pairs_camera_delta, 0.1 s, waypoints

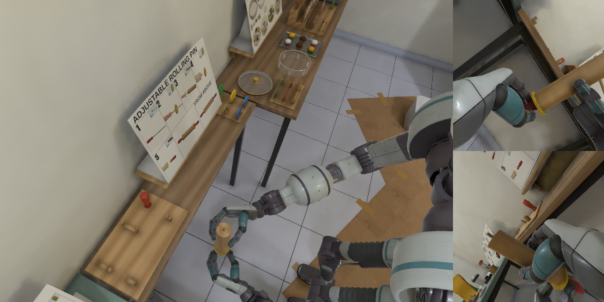R -13 311 1029, -43 74 -51, -90 -39 19, 44, tips 22 24 153, 29 89 155, 6 89 155. L -20 394 1130, -17 -83 53, 98 -11 14, 18, tips 22 -38 153, 29 -75 155, 6 -77 154. Base. Camera 1804, 6 -55 -83

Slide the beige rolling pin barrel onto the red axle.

R: position x=+1 y=-1 z=+1 rotation rx=-0.1 ry=-0.1 rz=+0.1 grip=+1 thumb thumb_x=+0 thumb_y=+0 thumb_z=+0 index index_x=+0 index_y=+1 index_z=+0 middle middle_x=+0 middle_y=+1 middle_z=+0 | L: position x=+0 y=-1 z=+0 rotation rx=+0.2 ry=+0.4 rz=-0.3 grip=-14 thumb thumb_x=+3 thumb_y=-26 thumb_z=-9 index index_x=+0 index_y=+17 index_z=-6 middle middle_x=+0 middle_y=+9 middle_z=-3 | base forward=+0 left=+1 turn_left=+0.0
